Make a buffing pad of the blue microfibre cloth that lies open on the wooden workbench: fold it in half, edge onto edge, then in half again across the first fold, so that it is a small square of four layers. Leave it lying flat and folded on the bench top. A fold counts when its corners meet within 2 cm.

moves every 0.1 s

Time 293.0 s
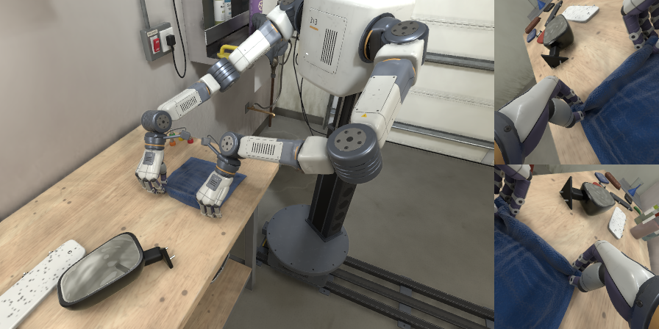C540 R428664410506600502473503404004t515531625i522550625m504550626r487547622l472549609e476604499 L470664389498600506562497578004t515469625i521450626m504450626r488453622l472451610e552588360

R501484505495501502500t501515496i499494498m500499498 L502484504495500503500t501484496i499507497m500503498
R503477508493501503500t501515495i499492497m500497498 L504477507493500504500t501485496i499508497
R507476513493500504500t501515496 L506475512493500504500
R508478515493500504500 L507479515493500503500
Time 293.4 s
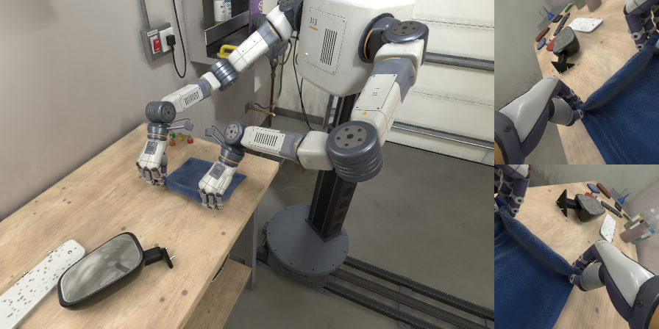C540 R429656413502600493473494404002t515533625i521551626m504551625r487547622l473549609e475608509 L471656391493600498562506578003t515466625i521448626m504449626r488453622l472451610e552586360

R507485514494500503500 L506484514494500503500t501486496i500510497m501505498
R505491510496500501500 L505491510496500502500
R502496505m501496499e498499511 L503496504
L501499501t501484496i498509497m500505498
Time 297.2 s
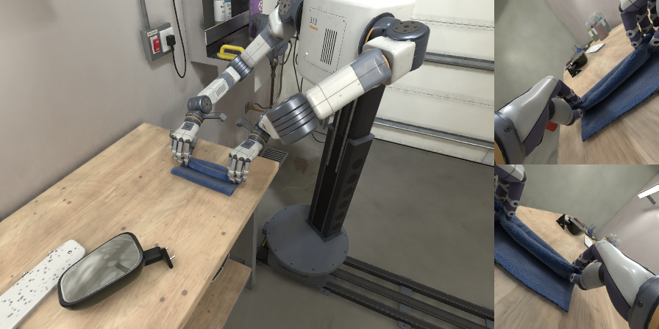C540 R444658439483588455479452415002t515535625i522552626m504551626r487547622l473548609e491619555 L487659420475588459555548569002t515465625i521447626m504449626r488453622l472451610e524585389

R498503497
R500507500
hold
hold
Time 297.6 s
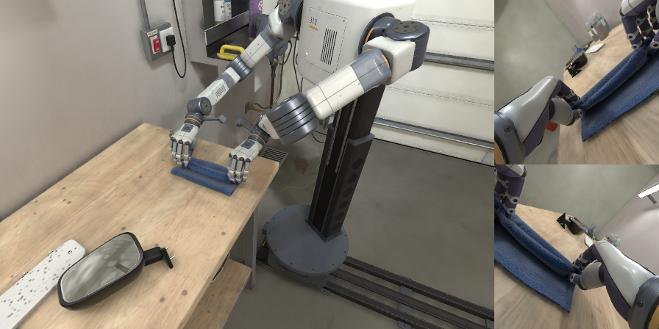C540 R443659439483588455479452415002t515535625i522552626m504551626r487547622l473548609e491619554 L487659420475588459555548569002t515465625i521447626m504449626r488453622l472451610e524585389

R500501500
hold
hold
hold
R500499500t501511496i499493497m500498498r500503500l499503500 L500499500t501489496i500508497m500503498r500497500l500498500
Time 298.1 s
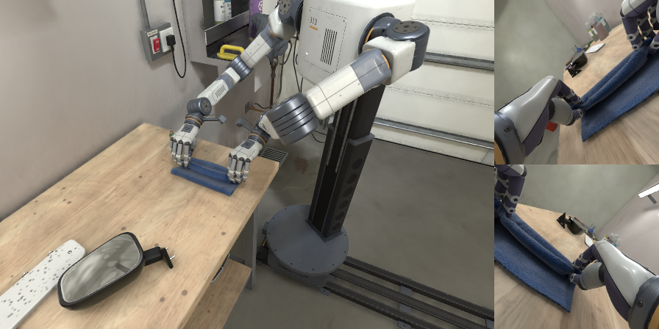C540 R443660439483588455479452415002t515535625i522552626m504551626r487547622l473548609e491619554 L487659420475588459555548569002t515465625i521447626m504449626r488453622l472451610e524585389

R500498499501500499500t500499499i500506501m499509500r499514502l497513502 L500498500501500500500t500500499i500495500m500491500r499489501l498488501
R500497499505499497500t500486500i500520500m500517500r499522501l498524501 L500498499505500498500t500514500i500482501m500479500r498472502l499476501
R500497498510499495500t500481500i499523499m500520500r500523500l500522500 L500498498510500495500t500518500i499479500m500476499r499471501l500475500
R500498499514500494500t500483500i499519498m500514499r501515499l502518498 L499499499514500493500t500518500r501481499
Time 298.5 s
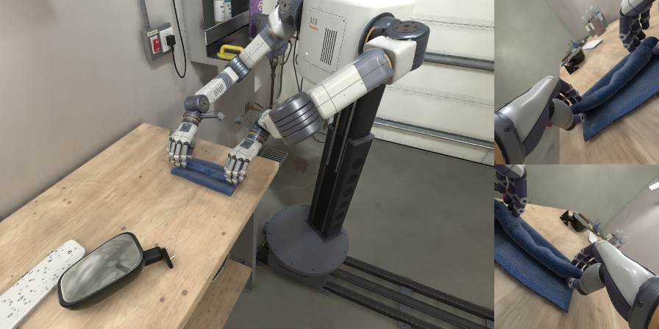C540 R444659439488592463478462410034t515521625i521571626m504569626r487570623l471572610e489618552 L487659420479592467557539573034t515478625i521430627m504428626r486425624l471427610e525583386

R500499501516500493500i499510499m500511500r501508499l502510499 L500499501516500493500t500509500i500489499m500491499r502493498l502492499
R502499505516500493500t500497500m500506500r500506499l501506499 L502499505516501493500l501495499
R504499509514500493500 L504498509514501494500i500497499m500499500
R506499514508500496500 L507499514508500496500
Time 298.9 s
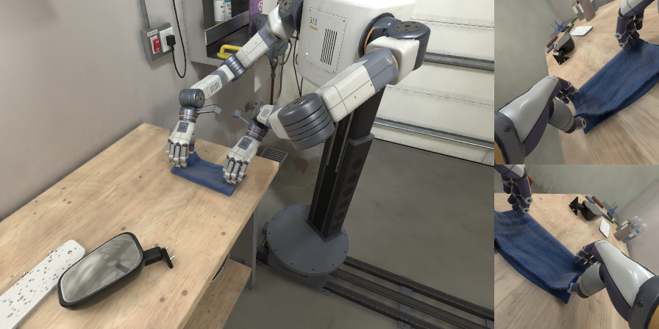C540 R445659442497599483475483405046t515516624i521577625m504577625r487577622l472579609e485616548 L488659423488599487560517578046t515484625i521423626m504423625r488422622l472420609e529580378

R507499517 L508499517503500498500
R508496520 L508497520501504499500
R505490520501500500500 L506493521500508499500
R500480516 L502486519500513498500
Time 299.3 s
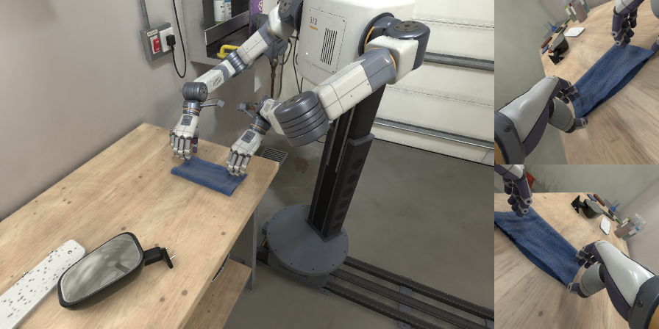C540 R448656450498599485475485404046t515516624i521577625m504577625r487578622l472580609e485614555 L491657431489599489566515574046t515484625i521423625m504423625r488422622l472420609e527580380

R493472510502500499500 L497479517501516497500
R484468505502501499500 L490474513501518496500
R478468503503501500500 L484473511500519496500
R471472503503501500500 L475476510500520496500
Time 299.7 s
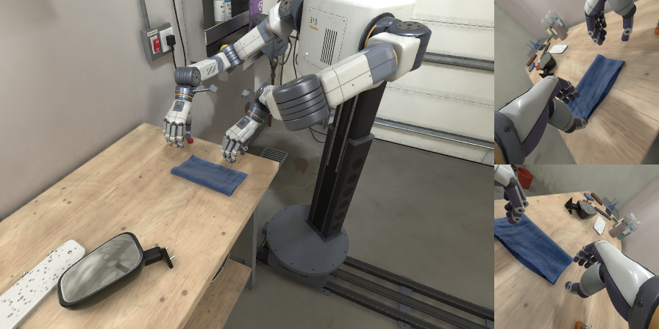C540 R442645452498599488474487404046t515516624i521577625m504577625r487578622l472580609e481608556 L488647436492599492581511557046t515484625i521423625m504423625r488422622l472420609e525570379

R465475504503501500500 L467482510501519496500
R463480504502502500500 L462488509501519497500
R462482504502502500500 L460492509501519497500
R463485504503501500500 L459496508501519496500
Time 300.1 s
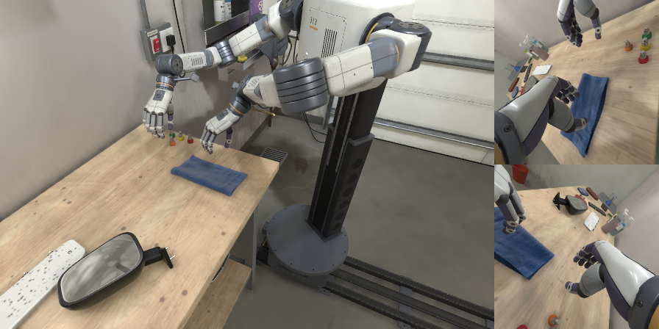C540 R425635455498600492471491405046t515516624i521577625m504577625r487578622l472580609e474603551 L471642441496600495596505529046t515484625i521423625m504423625r488422622l472420609e524560379

R465487504503501500500 L459498508501519496500
R470490504502501500500 L459501507501519497500
R476492503502501500500 L460504507501519497500
R484495502 L462509507501519497500
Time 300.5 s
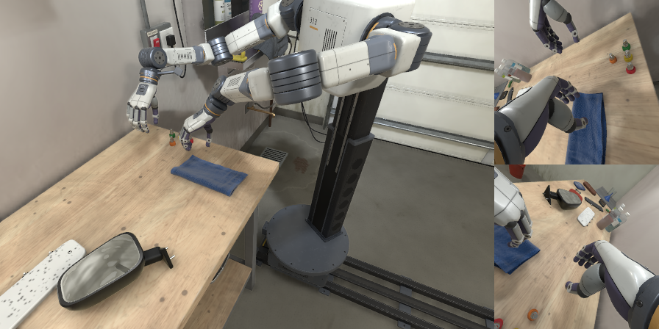C540 R414631456498600495470495405046t515516624i521577625m504577625r487578622l472580609e470598545 L454642444501600496600499501046t515484625i521423625m504423625r488422622l472420609e522558383

R491497501 L465513506501519497500
R496499501 L473517504501518497500
L480520503501518497500
R500500500 L488519502501519497500
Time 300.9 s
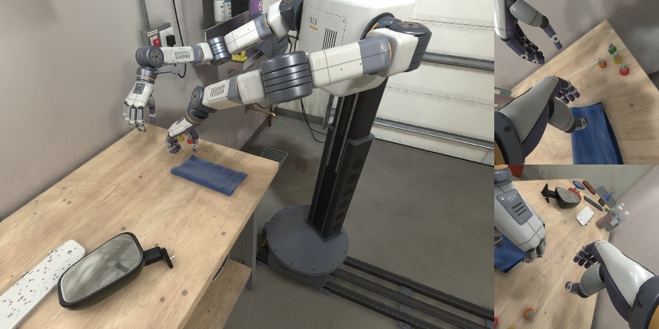C540 R412630456498600495470495405046t515516624i521577625m504577625r487578622l472580609e469597544 L444649446505600497597495475046t515484625i521423625m504423625r488422622l472420609e518561389

L494516501501519497500
L497512500500515498500
L499508500500510498500
L500504500500506499500
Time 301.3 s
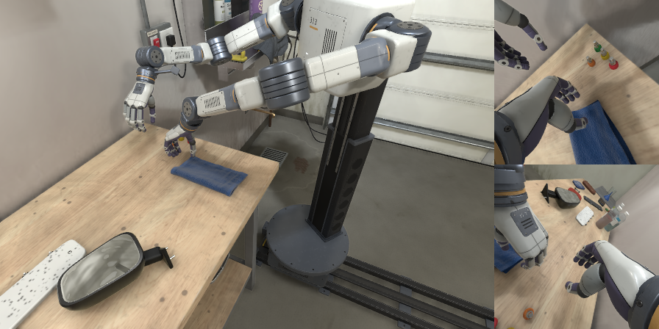C540 R412630456498600495470495405046t515516624i521577625m504577625r487578622l472580609e469597544 L443653447507600496590492458046t515484625i521423625m504423625r488422622l472420609e518565391

hold
hold
hold
L500505501
L499510501
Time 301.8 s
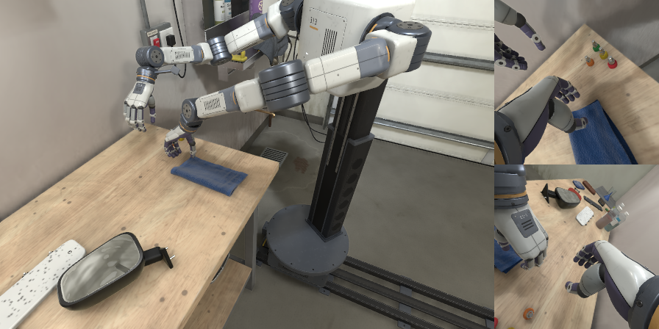C540 R412630456498600495470495405046t515516624i521577625m504577625r487578622l472580609e469597544 L443655447507600496589492456046t515484625i521423625m504423625r488422622l472420609e518566392

L499516502
L499519501e502520503
L500519501e503522502
L500516500e503518502
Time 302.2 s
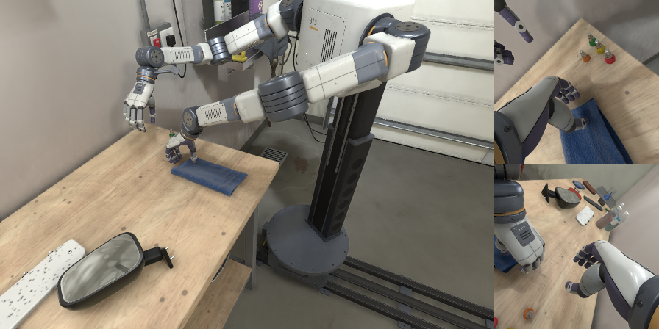C540 R412630456498600495470495405046t515516624i521577625m504577625r487578622l472580609e469598544 L443661447508600496589491456046t515484625i521423625m504423625r488422622l472420609e518573393

L500510500
L500507500
L500504500500501500500
hold
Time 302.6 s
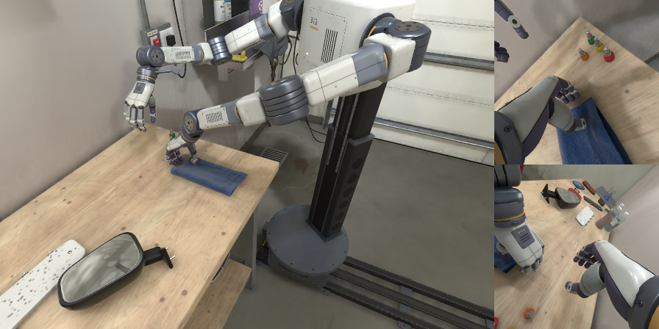C540 R412630457498600495470495405046t515516624i521577625m504577625r487578622l472580609e469598544 L442664447507600496589492455046t515485625i521423625m504423625r488422622l472420609e519576394

Lt500499499
hold
Lm500499500
Lt500495500i500504500m500505500r500505500l500505500
L500504500
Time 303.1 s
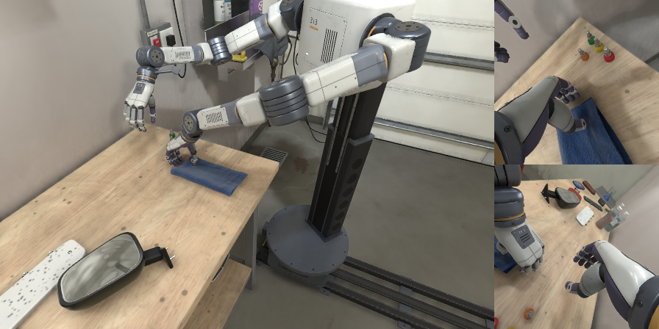C540 R412630456498600495470495405046t515516624i521577625m504577625r487578622l472580609e469598544 L442664447507600496589492455046t515485624i521424625m504423625r488422622l472420609e519576394

Lr500506500l500505500
L500504500t500496500i500504500m500505500r500506500l500505500
Lt500496500m500505500r500506500l500505500
Lt500496500i500499500m500505500r500506500l500505500
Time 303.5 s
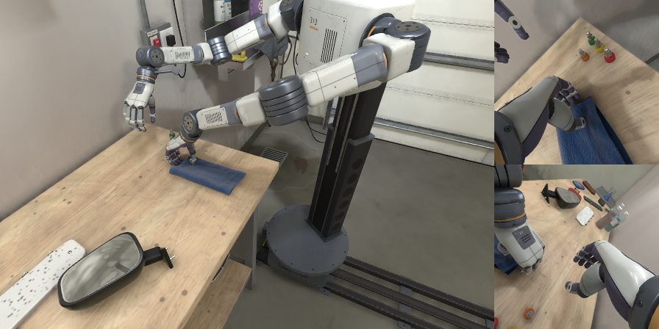C540 R412630456498600495470495405046t515516624i521577625m504577625r487578622l472580609e469598544 L442664448507600497589492455037t515481624i521426625m504431625r488431622l472428609e518576394

Lt500496500m500505500r500506500l501505500
Lt500495500m500505500r500506500l501505500
Lm500505500r500506500l500505500
Lt500499500m500505500r500506500l500505500
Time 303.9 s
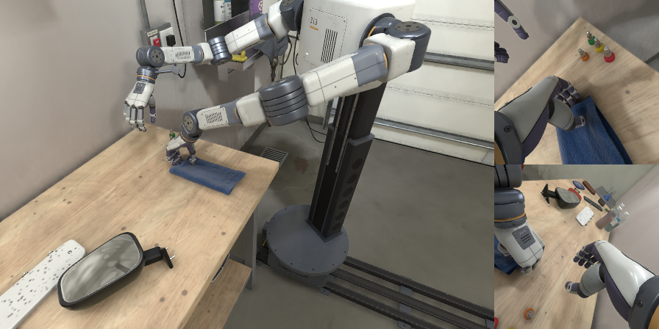C540 R412630456498600495470495405046t515516624i521577625m504577625r487578622l472580609e469598544 L442664447507600496589492455032t515478624i520425625m504437625r488438622l473434609e518576394

Lt500501500i501499501m500505500r500506500l500505500
Lm500505500r500506499l500505500
Lm500505500r500506499l500505500
Li500498500m500505500r500506500l500505500
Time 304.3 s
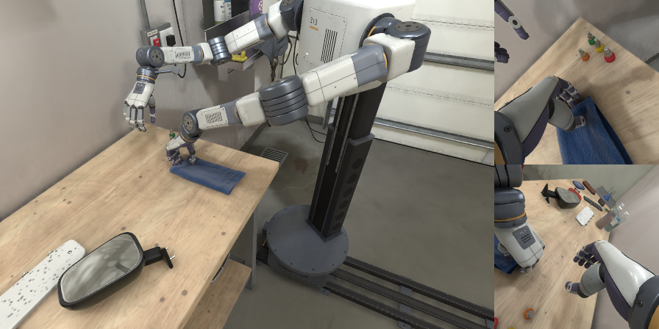C540 R412630456498600495470495405046t515516624i521577625m504577625r487578622l472580609e469598544 L442664447507600496589492455030t515479624i521426625m504443625r488446621l472440609e518576394

Lm500505500l500505500
Lm500505500r500505500l500505500
Lm500506500r500504500l500505500
Lm500506500l500505500
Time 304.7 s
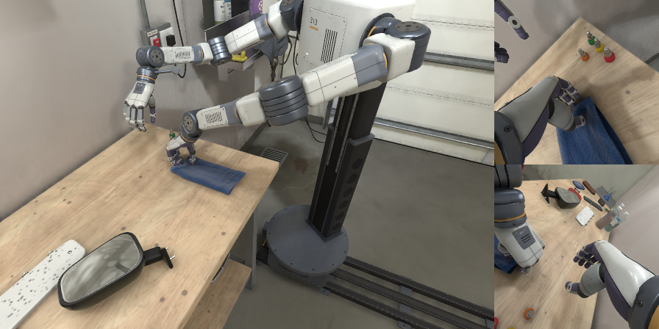C540 R412630456498600495470495405046t515516624i521577625m504577625r487578622l472580609e469598544 L442664447507600496589492455027t515479624i521426625m504448626r488451622l472446609e518576394

Lt500495499i500500501m500501499r500491500l500499500
Lt500490499i500503500m500501499l501493500
L501501500500500500500t501485498i500506500m500502498r500492500
L502497499501500501500t501486497i500506499r500498500l500496500
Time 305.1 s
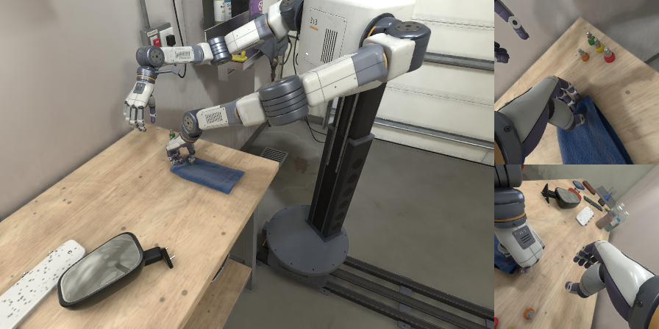C540 R412630456498600495470495405046t515516624i521577625m504577625r487578622l472580609e469598544 L442664447507600496589492455019t515473624i521428625m504450625r488443622l473443609e519576394

L503489498502500504500t501488497i500506499m501505498r500502500l500501500
L506480497503500506500t500491498i500504499m501506498r500503500l500503500
L510476495503500507500
L514477493504500508500t500493499i500502500
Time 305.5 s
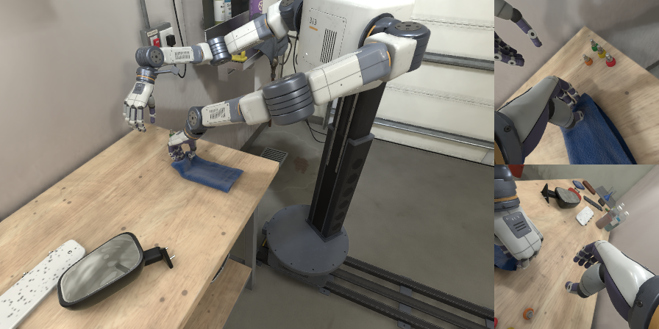C540 R412630456498600495470495405046t515516624i521577625m504577625r487578622l472580609e469598544 L444657446499600500589500455009t516466623i521434624m504451626r488446622l473444609e521571386

L515481493504500507500r500501500l500501500
L512487494503500505500t500492498i500502500r500502500l500501500
L507494496i500502500l500502500
L503498499501500501500
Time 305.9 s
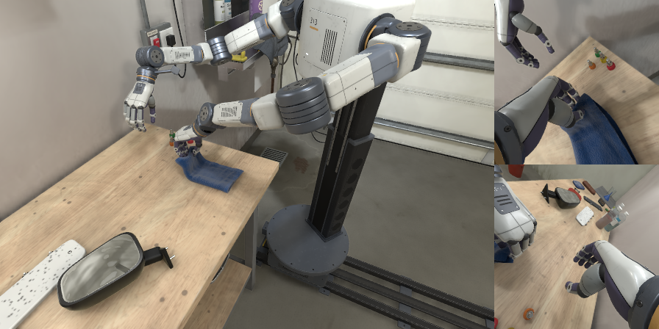C540 R412630456498600495470495405046t515516624i521577625m504577625r487578622l472580609e469598544 L449651444492600504589509455008t516466623i521436624m504450626r488447622l472445609e527570377

Lt500492498r500501500
Li500501500
Lr500501500
L501500499t500492498i500501500l500501500
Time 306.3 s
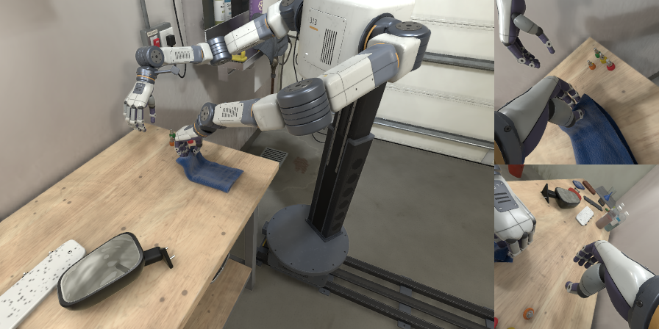C540 R412630456498600495470495405046t515516624i521577625m504577625r487578622l472580609e469598544 L449651444491599505589510455006t516465623i521437624m504450626r488448622l472447609e527570377

L503498498i500501500r500501500
L508496497501499502500
L516493494502499505500t500491498i500501500r500501500l500501500
L524492490503499507500
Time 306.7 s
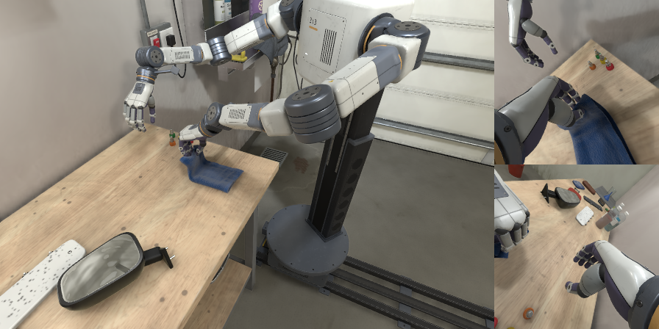C540 R412630457498600495470495405046t515516624i521577625m504577625r487578622l472580609e469598544 L453649442487599506589515456005t516464624i521438624m504450627r488449622l472448609e531572373

L531493486504498508500
L537496484505498509500t500491497i500501500r500501500l500501500
L539499484505498510500
L537502485505499510500r500501500e561543480
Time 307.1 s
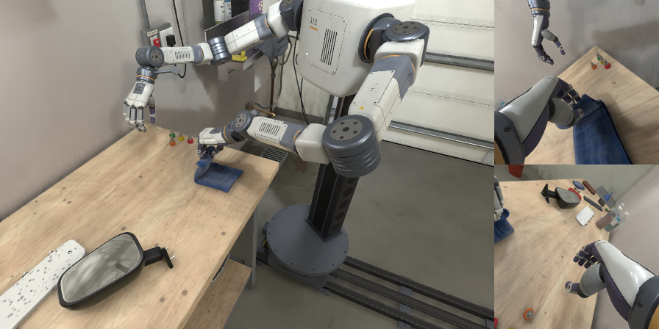C540 R412630456498600495470495405046t515516624i521577625m504577625r487578622l472580609e469598544 L466647437475596511587528460004t516463624i521438624m504449627r488450622l472449609e549583360

L533506487504499509500e567556492
L528510488503499508500e569561505
L524513489503498507500e564556515
L521515490503498506500e557547520
